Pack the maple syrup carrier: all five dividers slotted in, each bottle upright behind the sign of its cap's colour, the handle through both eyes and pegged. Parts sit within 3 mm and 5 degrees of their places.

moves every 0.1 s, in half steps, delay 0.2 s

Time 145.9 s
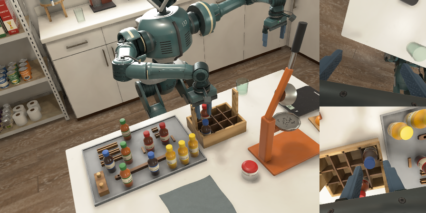C537 R517701481500600500407500463039e442640496 L623683594500600500414500449110e608645666

R460524458
R475518474
R488510487
R496504496
hold
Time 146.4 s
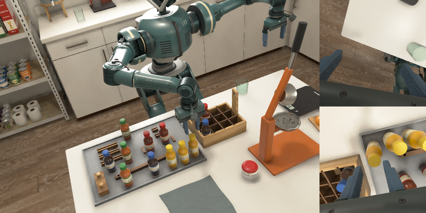C537 R506707469500600500407501463039e435642495 L623683594500600500414500449110e608645666

hold
R501514501
R503530503
R503538503501500499500
R501534501
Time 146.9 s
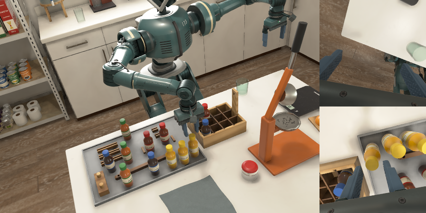C537 R506710469500600500407500463039e436644495 L623683594500600500414500449110e608645666

R500522500
hold
hold
R500498500500500500461
hold
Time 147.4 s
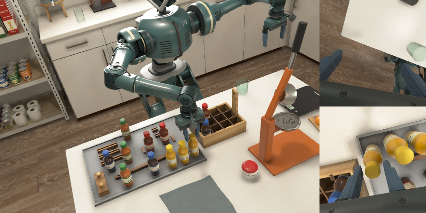C537 R506715469501600501407501463039e436646495 L623683594500600500414500449110e608645666

R500500500
hold
R503498500
R509488498
R520476496
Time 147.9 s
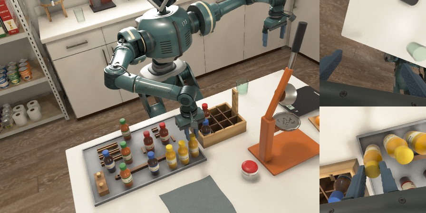C537 R506715469501600501407501463026e436646495 L623683594500600500414500449110e608645666

R542458493
R564444494
R578442506499500501500
R585446523
R586458539
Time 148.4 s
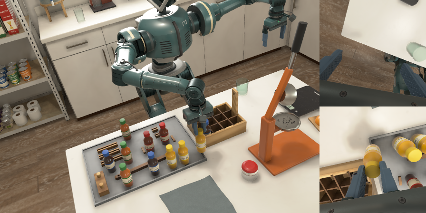C537 R519704468501600501407501463026e449642496 L623683594500600500414500449110e608645666

R583470552
R579482561
R575486570
R569486575
R568488579
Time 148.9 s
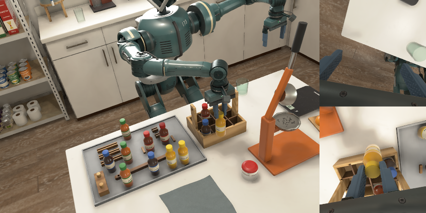C537 R543696484500600500407500463026e468639500 L623683594500600500414500449110e608645666

R561502577
R551514570
R537518550e534502520
R524514533
R510506515
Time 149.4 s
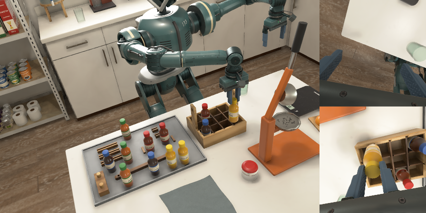C537 R556698501500600500407500463026e481639507 L623683594500600500414500449110e608645666

hold
hold
hold
R500510503
R500522503
R500536503
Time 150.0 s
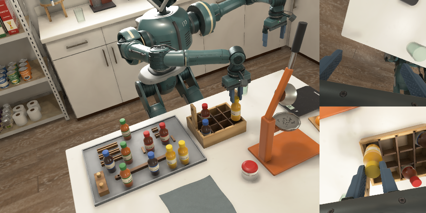C537 R558699503500600500407500463026e482640508 L623683594500600500414500449110e608645666

R500546500
R500550500
R500548500
R500538500
R499526501
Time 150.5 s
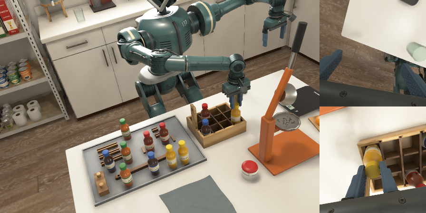C537 R558710503500600501407500463026e483646507 L623683594500600500414500449110e608645666

R500512500
R500504500500500500510
R500504500500500500508
hold
hold
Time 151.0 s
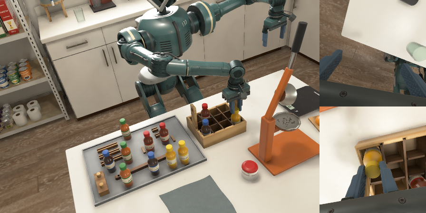C537 R558715503500600501407500463035e483648507 L623683594500600500414500449110e608645666

R500496500
R500484500
R497468500
R487446498
R475432496
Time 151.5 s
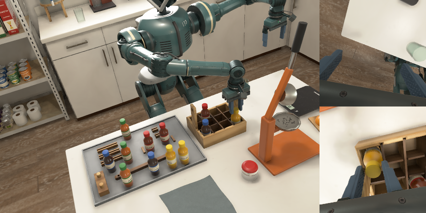C537 R558713503500600500407500463034e483646507 L623683594500600500414500449110e608645666

R451432493
R428440489500500500505
R416448487
R410454486
R406458487
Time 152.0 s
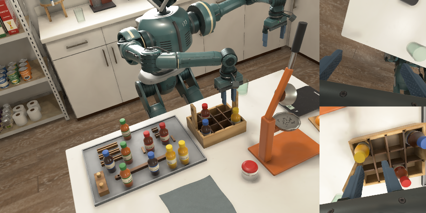C537 R545696502501600500407501463039e467635501 L623683594500600500414500449110e608645666

R403464484
R400478484
R398492484e398494494
R396498485e397496501
R399502486501500501500
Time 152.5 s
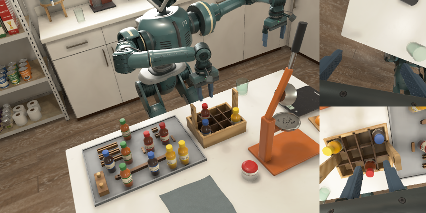C537 R516687498501600500407501463039e440631498 L623683594500600500414499449110e608645666

R399508486
R403520484
R410538486501500501500
R420556488
R428564489
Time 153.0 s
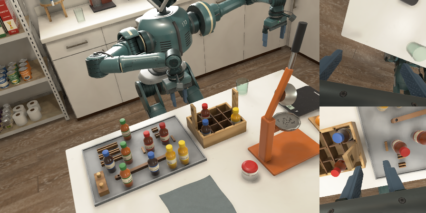C537 R492690494501600500407501463039e414636501 L623683594500600500414499449110e608645666

R435564491
R452550494
R473534497
R490516498
hold
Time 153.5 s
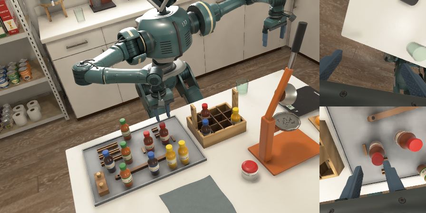C537 R475705492501600501407501463039e401644506 L623683594500600500414500449110e608645666

R500500500
hold
R500502500
R499516499
R499530499
R497536500
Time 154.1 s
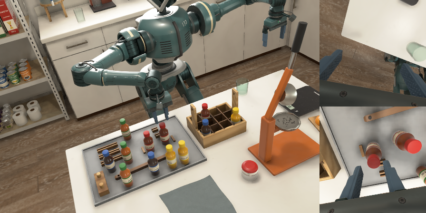C537 R475708492500600501407501463039e401645506 L623683594500600500414500449110e608645666

R497534500e501504499
R499522499
hold
hold
R499500501500500500461
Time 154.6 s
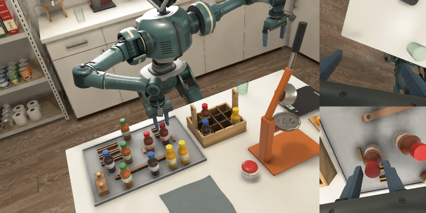C537 R474715492500600501407501463039e401646506 L623683594500600500414500449110e608645666

hold
R500500500
hold
hold
hold
R501496501
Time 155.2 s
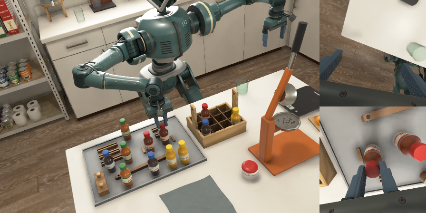C537 R474715492500600501407501463026e401646506 L623683594500600500414500449110e608645666

R503482503
R505464509
R514444525
R527430546
R543428561
R554434570e552456483
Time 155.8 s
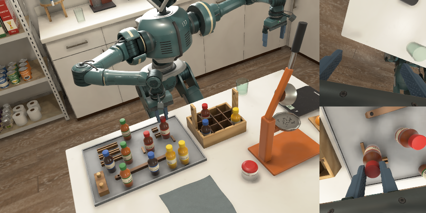C537 R477704497501600500407501463026e402643505 L623683594500600500414500449110e608645666

R564438566
R573438558
R582438545
R589438528
R593440511
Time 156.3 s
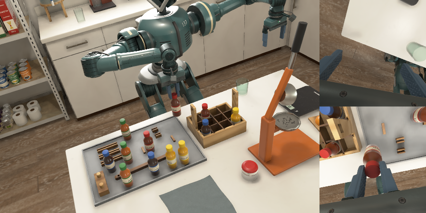C537 R496687513500600500407500463026e421631500 L623683594500600500414500449110e608645666

R597446494
R593468479e586476507
R587494468
R573528465
R556558466
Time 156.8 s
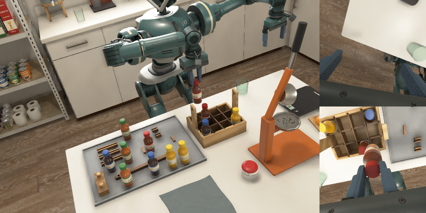C537 R521676511500600501407500463026e446624500 L623683594500600500414500449110e608645666

R533584476
R513594488
R504576496
R500550500
R499524501
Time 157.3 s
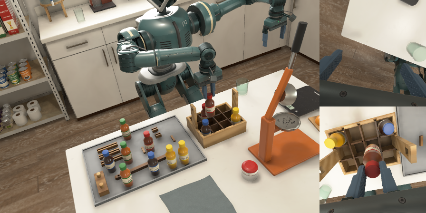C537 R529696506500600501407501463026e454634498 L623683594500600500414500449110e608645666

R497508500
hold
hold
R500518500
R499536499
R499554499
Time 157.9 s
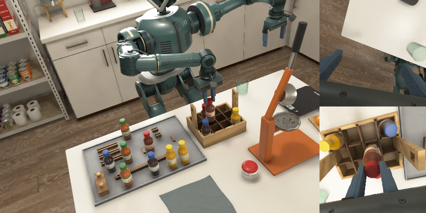C537 R529699506500600501407501463026e454636498 L623683594500600500414500449110e608645666

R500560500
R501554501
R500540500499500501500
R500520500
R500506500500500500510
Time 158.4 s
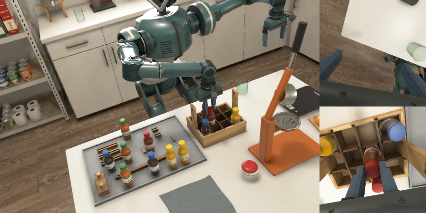C537 R529714506500600501407500463026e456643497 L623683594500600500414500449110e608645666

R500502500500500500508
hold
hold
R500496500
R500484500
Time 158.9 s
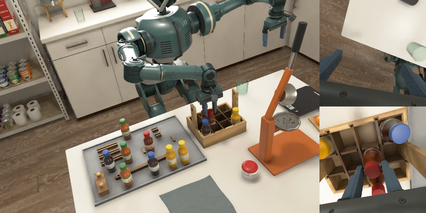C537 R529715505500600500407500463034e456643497 L623683594500600500414500449110e608645666

R499466496
R498442486
R497424473e486462505
R489430454e479466503
R478448436500500500505
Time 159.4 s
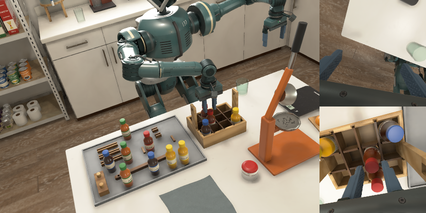C537 R529705503500600500407500463034e454637497 L623683594500600500414500449110e608645666

R463478426
R452500419
R441514419
R434518420
R427520421
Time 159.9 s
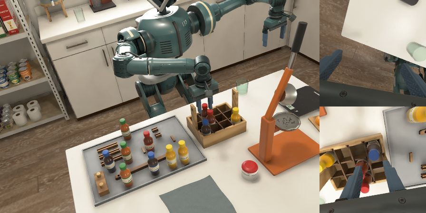C537 R520697485500600501407500463039e444637496 L623683594500600500414500449110e608645666

R426520426
R428526431
R436530440
R452528455
R470520473
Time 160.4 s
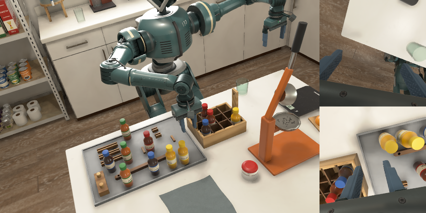C537 R500703465500600501407500463039e430642496 L623683594500600499414500449110e608645666

R487512488
hold
hold
hold
R501514501e499500501
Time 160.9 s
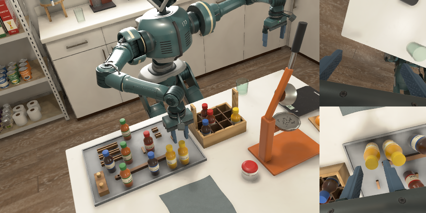C537 R494707460500600500407500463039e428644496 L623683594500600500414500449110e608645666

R501530501e504504499
R503538503
R503534503
R501522501500500497500
hold
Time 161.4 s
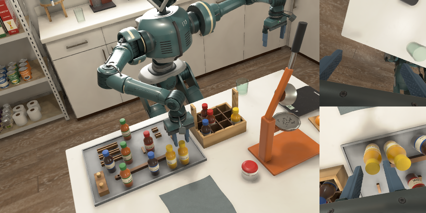C537 R495714460500600500407500463039e429646496 L623683594500600500414500449110e608645666

hold
R500500500500500500461
hold
hold
hold
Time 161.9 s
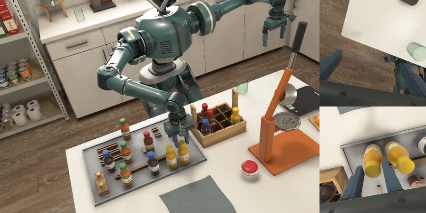C537 R495715460501600500407501463027e429646496 L623683594500600500414500449110e608645666

R501498501
R511490503
R524476506
R543456512
R561438521
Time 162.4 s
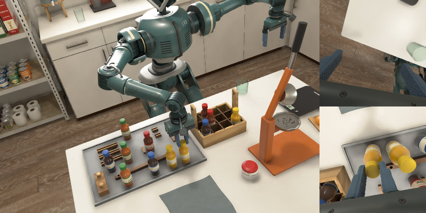C537 R497713461501600500407501463025e430645495 L623683594500600500414500449110e608645666

R573432528
R577432533
R577440539
R577442544
R578452554
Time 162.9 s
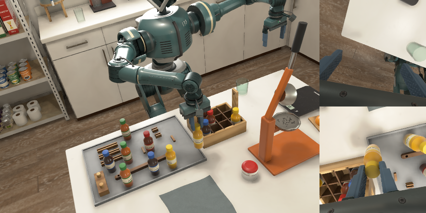C537 R516696469501600500407501463025e445638496 L623683594500600500414500449110e608645666

R576460561
R569470572
R565476579e553476520
R557478586
R550478592
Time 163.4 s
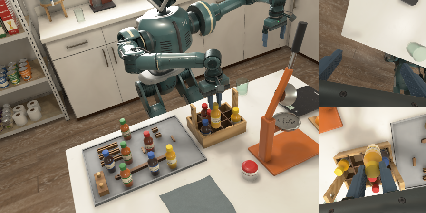C537 R536686486501600500407501463025e461633500 L623683594500600500414500449110e608645666

R538482594
R531492595
R523514586
R516536582
R510556574
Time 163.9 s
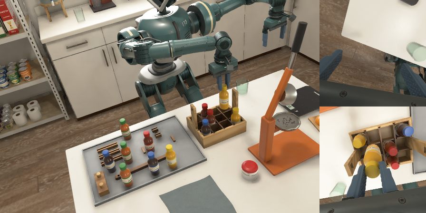C537 R547685513501600500407501463025e471629505 L623683594500600500414500449110e608645666

R505562565
R501552550
R501532531
R500514516
hold
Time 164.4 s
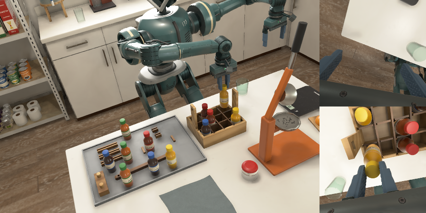C537 R548698526501600500407501463025e476633506 L623683594500600500414500449110e608645666

hold
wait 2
R499510499
R499522499
R499538499
R500548500
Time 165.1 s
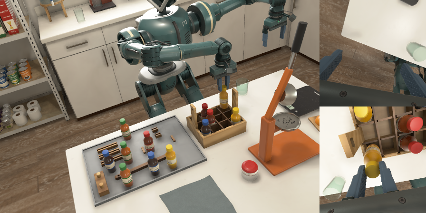C537 R548700527501600500407501463025e476634505 L623683594500600500414500449110e608645666

R499550501
R500548503
R499538501
R500526500
R500512500
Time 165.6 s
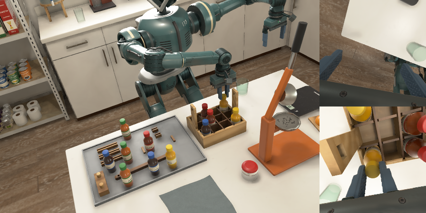C537 R548714527501600500407501463025e477641505 L623683594500600500414500449110e608645666

R500504500499500501510
R500500500499500501509
hold
hold
R500498500
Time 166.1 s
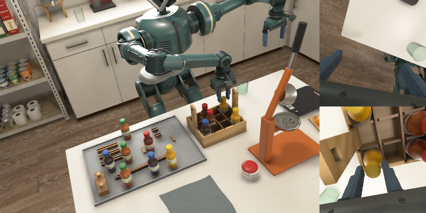C537 R548715527500600500407500463034e478641505 L623683594500600500414500449110e608645666

R500486500
R496468498
R486446494
R471434488e466458492
R450444480
R429460472501500499505
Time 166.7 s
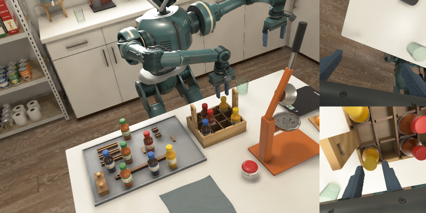C537 R544704525500600500407500463034e473635504 L623683594500600500414500449110e608645666

R414478467
R405492462
R403498460
R403500460
R403500460
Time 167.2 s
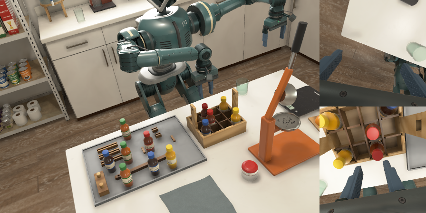C537 R521698517501600500407501463039e448632498 L623683594500600500414499449110e608645666

R402500459e396502504
R405500456
R405500456
R405498453
R407498452
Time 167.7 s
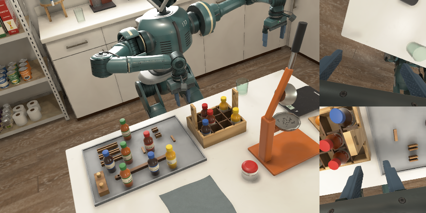C537 R495698506501600500407501463039e420634500 L623683594500600499414499449110e608645666

R408500451
R408500448
R413502444
R418508441
R431524446e459518529
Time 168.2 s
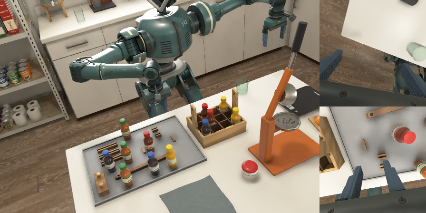C537 R470698492502600500407502463039e396642510 L623683594500600499414499449110e608645666

R445538453
R465538467
R481532479
R492516491
hold
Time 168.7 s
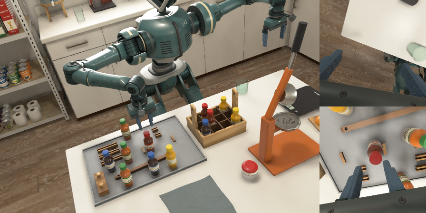C537 R457706481501600500407501463039e389646515 L623683594500600500414500449110e608645666

R500500500
hold
R500502500
R500516500
R500530500
R500536497
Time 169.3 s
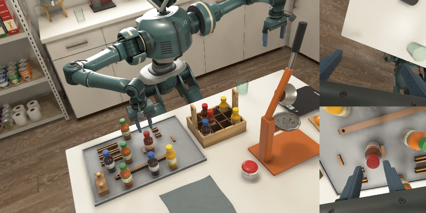C537 R457709481501600500407501463039e389647515 L623683594500600500414500449110e608645666

R500534497499498501500
R500520500
hold
hold
R500500500500502500461
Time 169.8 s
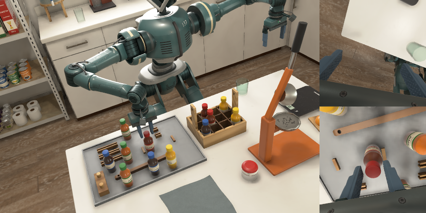C537 R457715481501600500407500462039e390648514 L623683594500600500414500449110e608645666

hold
R500500500500500500500
hold
R501498499
R509488498
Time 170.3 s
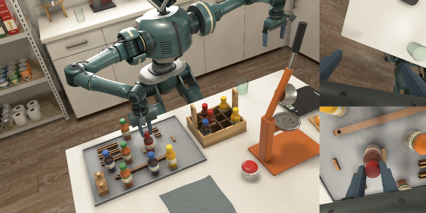C537 R457715481501600500407500463026e390648514 L623683594500600500414500449110e608645666

R520474496
R544458493
R571448490
R589450488e576462456
R597458486e586462458
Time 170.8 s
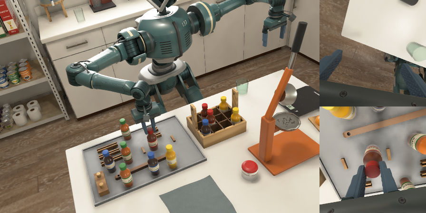C537 R466707479500600500407500463026e397645509 L623683594500600500414500449110e608645666

R600464486e590468463
R600466489e593474469
R601466490
R601466493
R599466495
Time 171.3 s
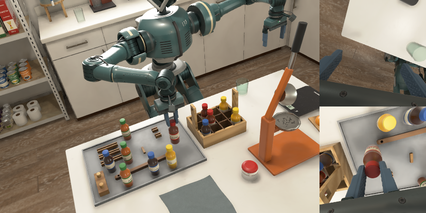C537 R495696475500600500407500463026e421636499 L623683594500600500414500449110e608645666

R602466498
R600470502
R602478506
R601490517
R593500530
